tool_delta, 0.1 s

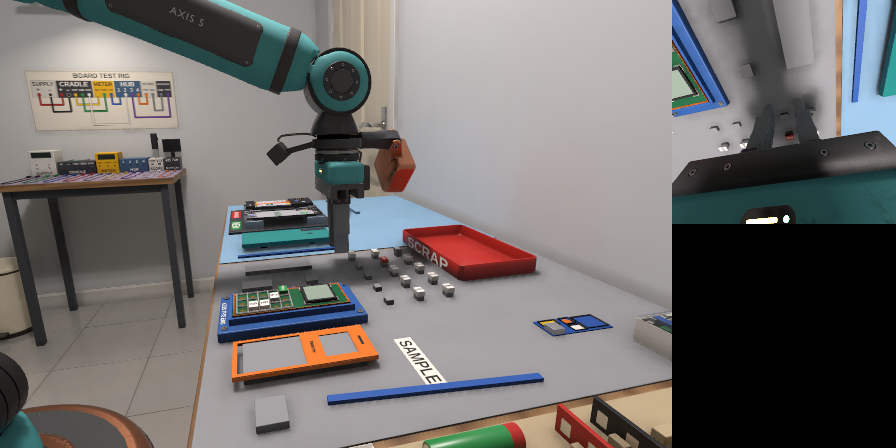R 0 166 568, 0 100 -1, -23 0 97, 26. Camera 211, -1 24 97, 100 2 0

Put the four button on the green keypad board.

R474531508499500500500
